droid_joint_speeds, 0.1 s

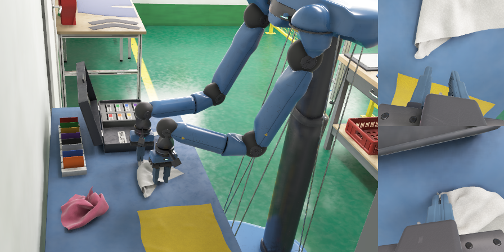R joints -13 20 71 -1 -89 103, 556 -109 28, 5 0 -100, -100 0 -5, 2. L joints -13 12 92 -1 -101 -68, 511 119 80, 6 0 -100, -99 -16 -6, 31. Torso joints 745. Base. Camera 792 1448 1102, -23 -83 -50, -97 23 8

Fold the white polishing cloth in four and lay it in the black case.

[0.00, -0.01, 0.01, 0.00, 0.00, 0.00, 0.97, -0.33, -0.33, 0.48, -0.06, -0.12, 0.72, 0.67, 0.000, 0.000, 0.000, 0.00]
